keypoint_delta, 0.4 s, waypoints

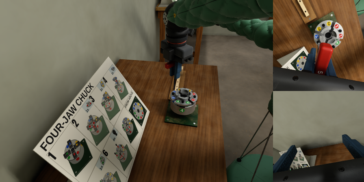R 175 108 997, -94 29 -15, -3 37 93, 110. L 113 397 600, 0 100 0, 55 0 -83, 15. Camera 1416, -5 61 79, 100 8 0

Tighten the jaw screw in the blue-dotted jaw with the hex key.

R500500500500501500500500500 L496499496496500520500500483
